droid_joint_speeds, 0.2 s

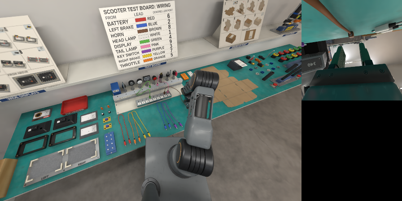R joints 14 59 92 -36 77 -20, 394 -194 852, -70 -42 -57, 51 -86 0, 40. Torso joints 543. Base. Head 0 55. Camera 12 167 1559, 57 0 -82, 0 -100 0

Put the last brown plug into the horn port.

[0.03, 0.15, -0.08, -0.04, -0.09, 0.01, 0.73, 0.001, 0.000, 0.000, 0.00, 0.00, 0.00]
